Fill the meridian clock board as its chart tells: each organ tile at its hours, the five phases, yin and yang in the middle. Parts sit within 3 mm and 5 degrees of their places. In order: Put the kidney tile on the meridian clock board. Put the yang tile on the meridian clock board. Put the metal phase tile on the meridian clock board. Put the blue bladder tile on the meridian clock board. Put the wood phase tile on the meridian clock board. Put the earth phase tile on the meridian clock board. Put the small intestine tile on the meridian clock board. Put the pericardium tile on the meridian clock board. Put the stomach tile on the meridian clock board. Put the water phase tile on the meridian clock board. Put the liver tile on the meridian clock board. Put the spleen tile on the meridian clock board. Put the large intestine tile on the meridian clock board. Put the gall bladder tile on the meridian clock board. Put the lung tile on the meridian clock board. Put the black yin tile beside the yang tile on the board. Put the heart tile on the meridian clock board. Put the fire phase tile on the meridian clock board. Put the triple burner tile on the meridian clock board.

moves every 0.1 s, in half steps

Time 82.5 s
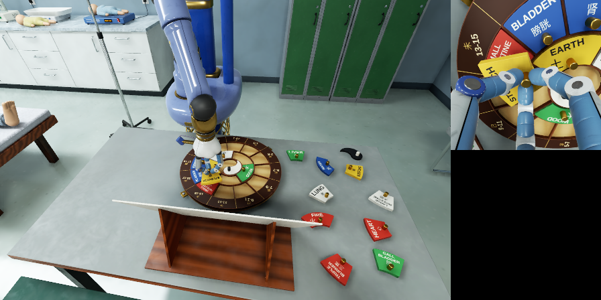C540 R482637394499600501565500576007t500488646i510506646m491505646e459512440

R618500502500448498500
R618500504500448498500
R610498503500452498500
R596500502500458498500
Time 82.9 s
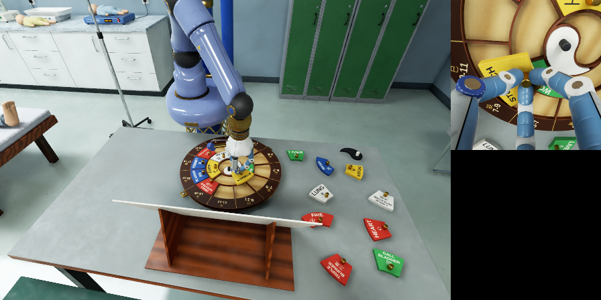C540 R507637395499600501532499595007t500488646i510506646m491505646e469517437

R570510500500468498500i490493494m511495494
R546520501500478498500
R522524501
R506524500
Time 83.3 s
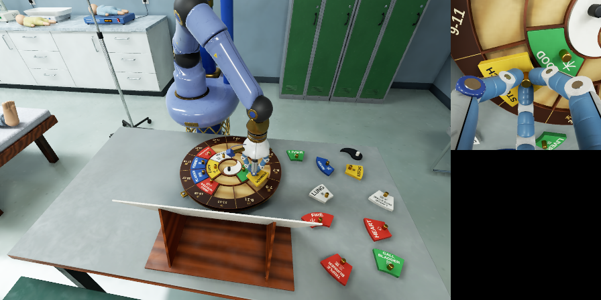C540 R518641395499600502515499599007t500488646i511506646m491505646e474523433

R500516500
hold
hold
R498500500
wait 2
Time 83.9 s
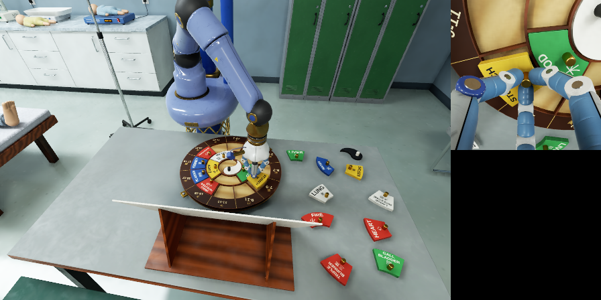C540 R518643395499600501515499599007t500488646i511506646m491505646e475524433

R498504500496498500500
R498510500494496500500
R498512500496496498500
R498512500
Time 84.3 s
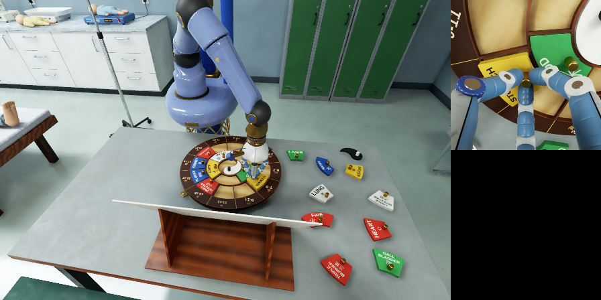C540 R518644395500600499513501599007t500488646i511506646m491505646e475524433

R500512500498500500500
R500512500
R500508502
hold
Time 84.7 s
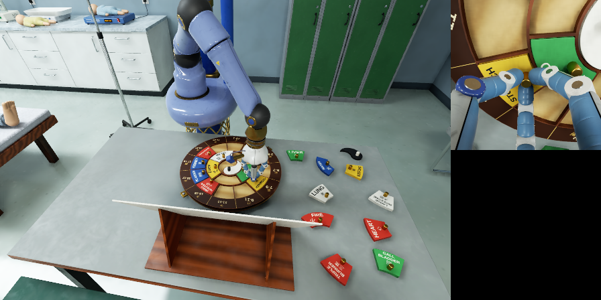C540 R518647395500600498513502599007t500488646i511506646m491505646e476525432

hold
Rt500506497i492495496m508496496
R500502500t500502499i497498499m503499499
Rt500499500i501500500m499500500
R500500500t500499500i501501500m499501500
R500498500t500498500i501501500m498501500
R500494500t500498500i502501500m498501500
